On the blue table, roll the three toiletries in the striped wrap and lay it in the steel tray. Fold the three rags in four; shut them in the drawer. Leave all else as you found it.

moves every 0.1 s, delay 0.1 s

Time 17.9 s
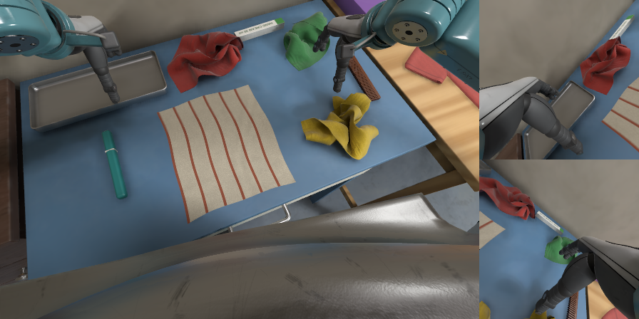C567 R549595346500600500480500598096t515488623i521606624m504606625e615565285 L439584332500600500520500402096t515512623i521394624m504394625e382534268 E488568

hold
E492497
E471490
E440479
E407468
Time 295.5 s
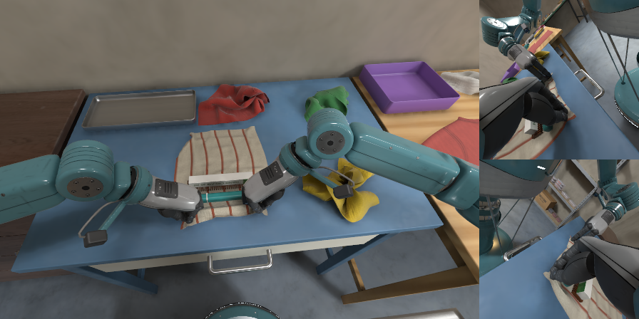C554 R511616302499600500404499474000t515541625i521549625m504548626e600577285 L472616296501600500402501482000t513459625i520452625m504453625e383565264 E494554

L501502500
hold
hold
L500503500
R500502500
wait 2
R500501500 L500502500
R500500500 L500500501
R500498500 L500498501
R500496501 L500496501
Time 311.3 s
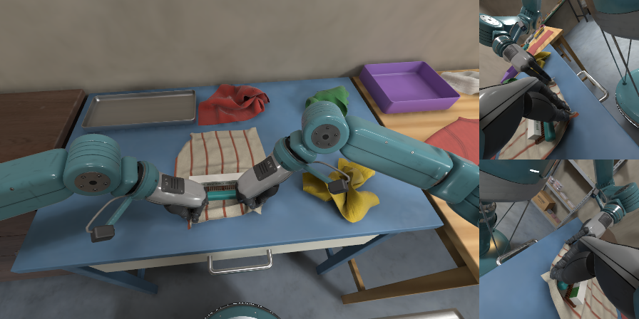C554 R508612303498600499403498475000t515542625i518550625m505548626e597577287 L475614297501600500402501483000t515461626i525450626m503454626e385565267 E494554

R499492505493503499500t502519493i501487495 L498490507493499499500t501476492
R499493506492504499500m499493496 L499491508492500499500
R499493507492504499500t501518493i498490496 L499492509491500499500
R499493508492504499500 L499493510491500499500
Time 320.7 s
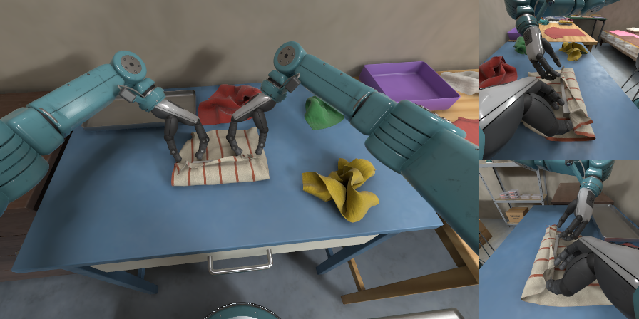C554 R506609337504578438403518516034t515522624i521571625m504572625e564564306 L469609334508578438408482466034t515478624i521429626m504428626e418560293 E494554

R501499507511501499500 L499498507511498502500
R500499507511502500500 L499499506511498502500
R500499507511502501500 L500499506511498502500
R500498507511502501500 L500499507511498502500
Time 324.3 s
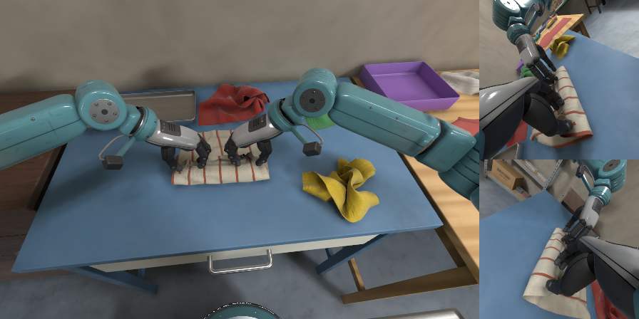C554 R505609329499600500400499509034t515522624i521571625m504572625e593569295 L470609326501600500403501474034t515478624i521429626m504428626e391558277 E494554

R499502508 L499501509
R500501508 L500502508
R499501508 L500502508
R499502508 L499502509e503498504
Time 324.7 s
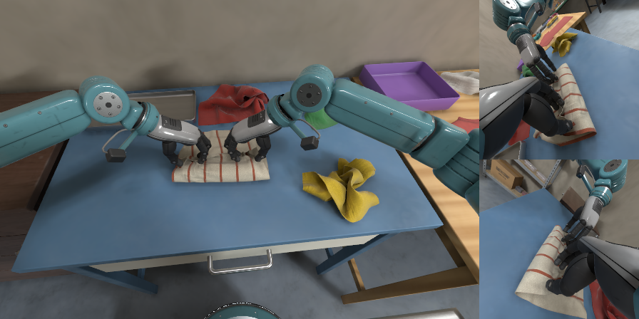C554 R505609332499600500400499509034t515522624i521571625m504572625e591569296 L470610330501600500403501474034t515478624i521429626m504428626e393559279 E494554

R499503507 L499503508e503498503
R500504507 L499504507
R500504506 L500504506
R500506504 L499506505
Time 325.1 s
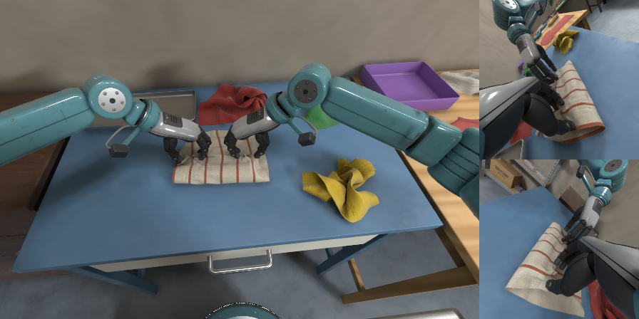C554 R505611336499600500400499509034t515522624i521571625m504572625e589569297 L470611334501600500403501474034t515478624i522429625m504428626e394558280 E494554

R499507504 L499508504
R500509503500500500500 L498511503i499499500
R500511501i501502501 L498513501
R501513500 L498515499i500498501
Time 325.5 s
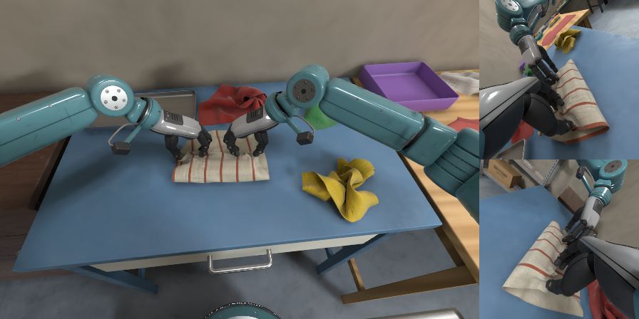C554 R504612338497600501400497509033t515522624i520569624m504572625e588570298 L470611336503600501404503474034t515478624i521430625m504428626e395559281 E494554

R500508500 L500510500
R501503499 L500503500
Li500501500
L500501500
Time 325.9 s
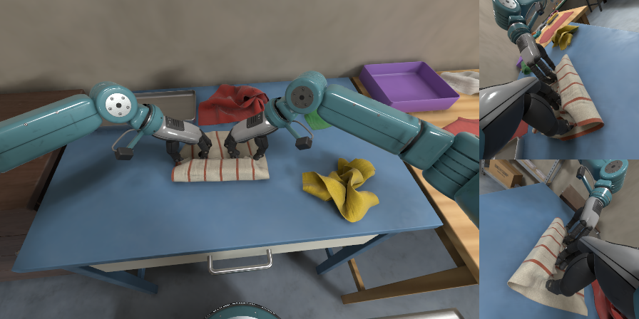C554 R505615337498600500400498509034t515522624i522572625m504572625e588571297 L470615335501600500403501474034t515478624i521428626m504428626e396561281 E494554

hold
R500500500
R500500501
R499499502 L500499501
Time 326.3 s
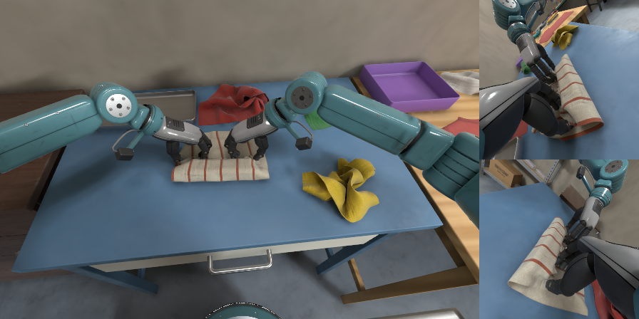C554 R505615337499600500400499509034t515522624i522572625m504572625e588571297 L470616335501600500403501474034t515478624i521429626m504428626e396561280 E494554

R499498504 L500498503500499500500
R500496506 L500496506
R500495509500501500500 L500494508500498499500
R500494513500504500500 L499493511500496499500
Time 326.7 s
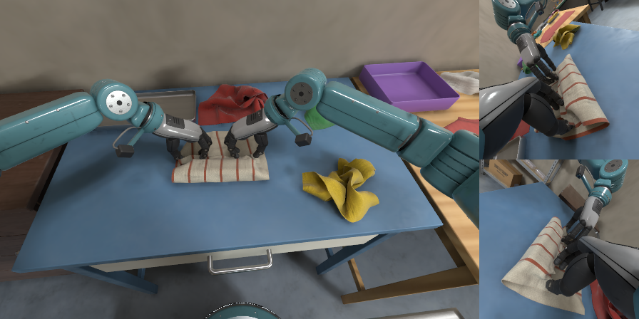C554 R505614339499600500400499509034t515522624i522572625m504572625e587570297 L470614337501600500404501473034t515478624i521429626m504428626e397560281 E494554

R500493516500506500500 L499493514500494500500
R500492518500507500500 L499493516500493500500
R501493519500507500500 L499493517501492500500
R501496521500508500500 L499495518501492500500
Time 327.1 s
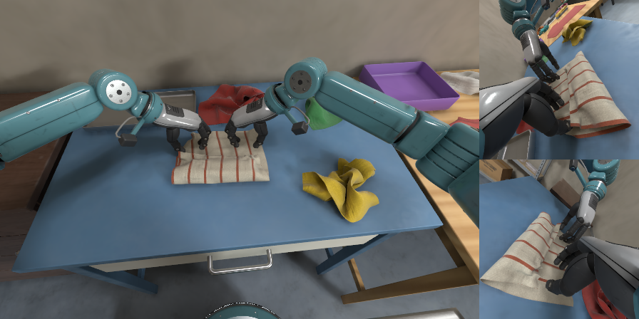C554 R505611346499600500402499518034t515522624i522572625m504572625e585569299 L469611343502600500407502465034t515478624i521429626m504428626e398559283 E494554

R500499521500508500500 L499498519500493500500
R500502521500508500500 L498502519500493500500
R500503520501507500500e492496505 L498503519500493500500
R499503516501506500500e494496504 L499503516500494500500
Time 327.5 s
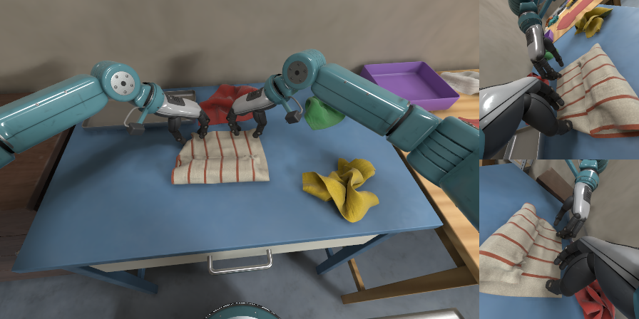C554 R505611355499600500404499529034t515522624i522572625m504572625e581567301 L469611351502600501411502454034t515478624i521429626m504428626e401559285 E494554

R500502512500504500500 L500503511500495500500
R500502506500502500500 L500502505
hold
R500500500
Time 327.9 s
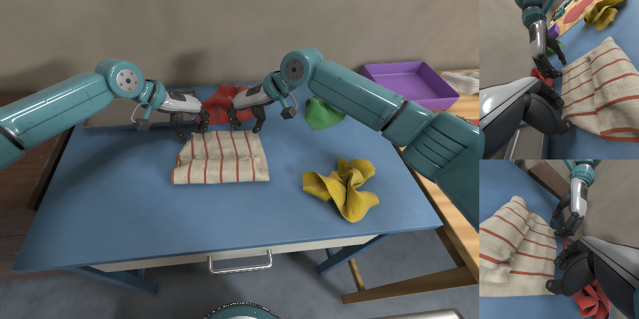C554 R505612359499600500406499534034t515522624i522572625m504572625e579566302 L469612355502600501414502450034t515478624i521429626m504428626e404559287 E494554

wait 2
R500502500 L500502501
R500504499 L500505501
R501507499 L501507501500500501500
R501509499 L502508501e503499502
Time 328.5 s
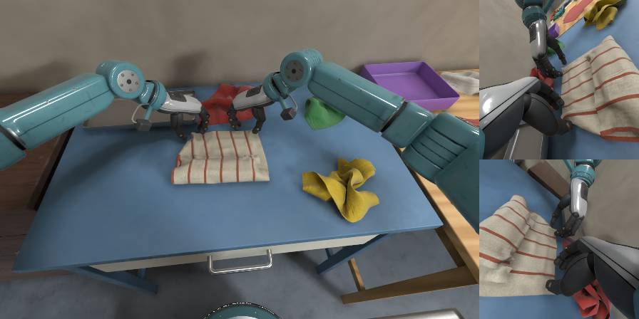C554 R505613359499600500406499534034t515522624i522572625m504572625e579566302 L469613355502600501414502450034t515478624i521429626m504428626e405559287 E494554

R501508499 L502508500
R500506499 L500506500
R500504500 L500505500
R500503500 L500503500
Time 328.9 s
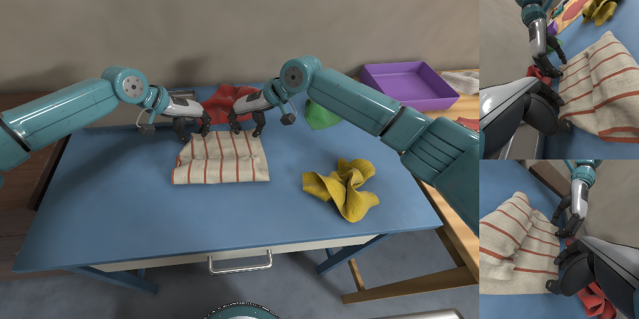C554 R505616358499600500406498534034t515522624i522572625m504572625e579568301 L469616355501600501414501450034t515478624i521429626m504428626e406559287 E494554

R500502500
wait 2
R500502501t500505500i500495500m500495500 L500503500t500495500i500506500m500505500
R499503501 L501503500
R498503501i500494500m500495500 L501503501t500495500i500506500m500506500
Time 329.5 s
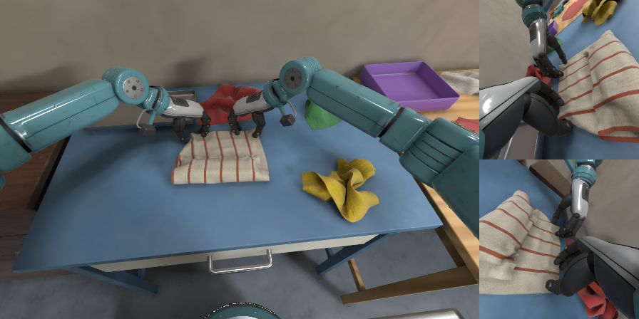C554 R505616359499600501406499534033t515523624i522571626m504571625e579568302 L469616355501600501414501450033t515478625i521430626m504430626e406560287 E494554

R498503501t500504500i500494500m500495500 L501504501t500495500i500507500m500506500
R498504501t500504500i500494500m500495500 L502504501t500494500i500506500m500506500
R497504501t500505500i500494500m500495500 Lt500494500i500507500m500506500
Rt500505500i500494500m500495500 L501503501t500493500i500507500m500506500
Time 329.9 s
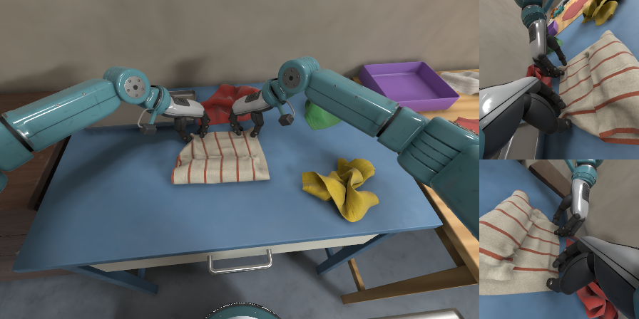C554 R505616359499600501406499534023t515526624i522563626m504564625e578568302 L470616356501600501414501450021t515474625i521438626m504437626e406560288 E494554

R497504500t500506500i500494500m500495500 L501504501t500492499i500507499m500506499
Rt500506500i499493500m500494500 L502504501t500492499i500508499m500506499
R497504501t501507500i499493500m500494500 Lt500492499i500507499m500505500
R497504501t501508499i500493499m500494499 L501503501i500505499m500504500
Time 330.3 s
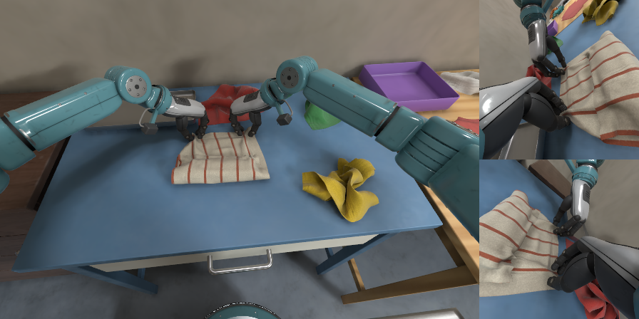C554 R504616359499600501406499534013t514529625i521556626m504557626e577568302 L470616356501600501414501450008t515469625i521446626m504445625e407560288 E494554

R497504501t501508499i500493498m500494499 L501503501t501493500i500505499m500505500
Rt500508499m500495500 L502503501t501493500m500505500
Rm500496500 Lt501493499m500505500
Rm500496500 Lt501490499
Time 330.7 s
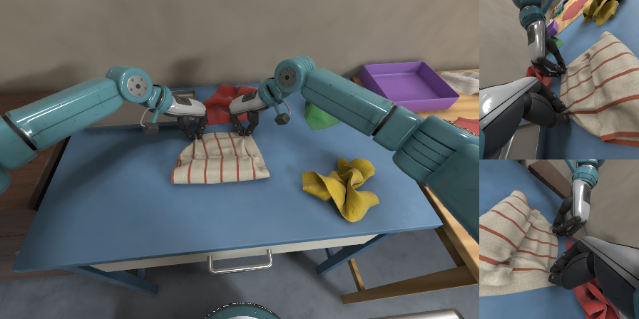C554 R503616359499600501406499534000t515535625i521549625m504550625e576568303 L471616356501600501414501450000t514465626i521451625m504450626e407560288 E494554

Rt501508498i500497499m500498499 L500504500t501489498
Rt501513496i499493497m501497498 Lt501489497i499504498m500503498
Rt502517494i499490496m501496497 Lt502484495i499508497m500505497
Lt502480493i498511495m500506496
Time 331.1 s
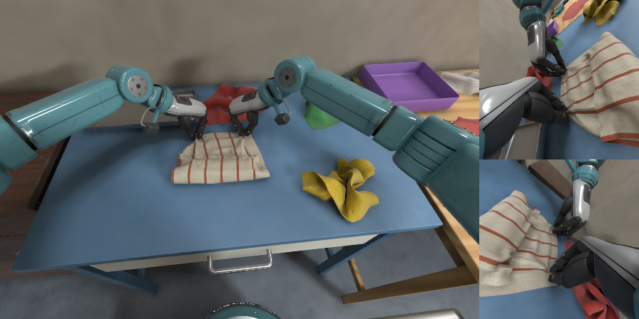C554 R503616359499600501406499534000t515535625i521549625m504549625e576568302 L471616356501600501414501450000t514463626i521450625m504452626e407560289 E494554

Lm501506497
hold
hold
hold
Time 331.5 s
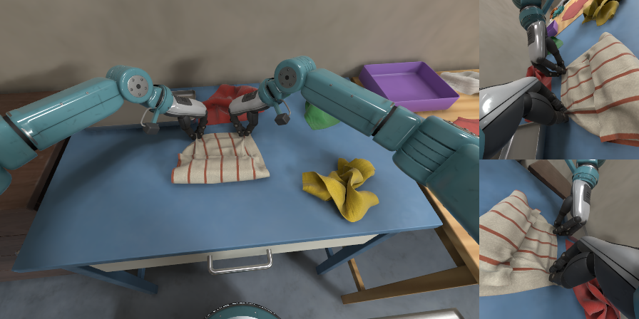C554 R503616359499600501406499534000t515536625i523548625m504548625e576568302 L471616356501600501414501450000t514463626i519450625m504452626e407560288 E494554

hold
R500502500 L499502500
R499500499500501500500 L499500499
R499496497 L498496498
R500492495 L498492497501501499500
R500488494503499501500 L499488495503502500500
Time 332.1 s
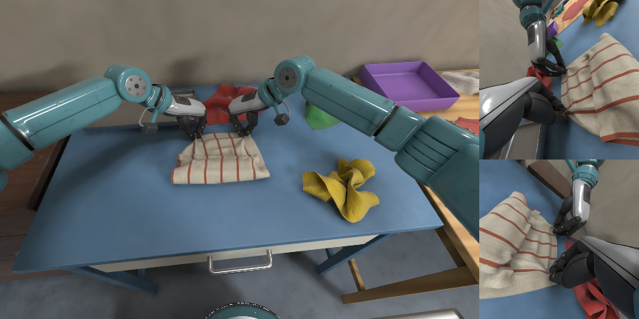C554 R502615358499600501406499534000t515537625i522548625m504548625e577568302 L470615355501600501414501450000t514463626i519450625m504452626e407559288 E494554

R500486492505497501500 L500487493505503500500
R501486491507496501500 L500486491507503501500
R501486490508496500500 L501486490507504501500
R501487488508496500500 L501487488508504501500
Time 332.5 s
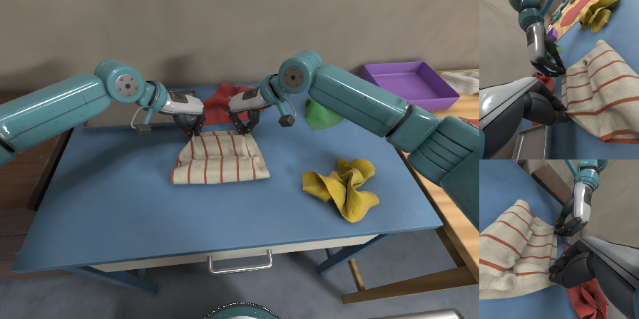C554 R503609355498600509405495530000t515537625i522548625m504548625e582567301 L470609353500600509412505454000t514463626i519450625m504452626e402558286 E494554

R501488487508496500500 L502488487508505501500
R501489486508495500500 L502489486509505501500
R501490486509495500500 L501490486509504502500
R501492485509495500500 L501492485508504502500
